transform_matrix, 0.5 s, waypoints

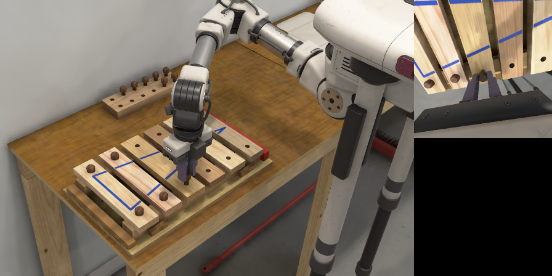R 415 342 104, 1 0 -100, 0 -100 0, 19. Base. Camera -292 1008 994, 54 -56 -63, -69 -72 4
matrix: 1.000 0.000 0.009 0.415 0.000 -1.000 -0.003 0.342 0.009 0.003 -1.000 0.104; gripper: 0.019
base: 0.000 0.000 0.000

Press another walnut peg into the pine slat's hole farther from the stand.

matrix: 1.000 -0.001 0.009 0.414 -0.001 -1.000 -0.001 0.343 0.009 0.001 -1.000 0.075; gripper: 0.000
